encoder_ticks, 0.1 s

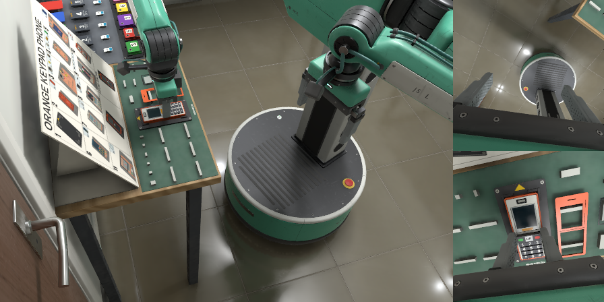R joints 90 31 -106 104 -94 75 -86, 546 -103 33, 0 -1 -100, -35 -94 1, 37. L joints 105 65 -84 133 108 -100 70, 398 269 252, 0 0 -100, 0 -100 0, 110. Torso joints 586. Base. Camera 928 568 893, -40 -43 -81, -79 61 7
3075,2400,847,3233,978,2906,1071,37,3239,2786,1092,3561,3275,915,2844,110,586,0,0,2048

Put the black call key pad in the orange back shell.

3073,2399,846,3233,976,2904,1072,35,3239,2786,1092,3561,3275,915,2844,110,586,0,0,2048
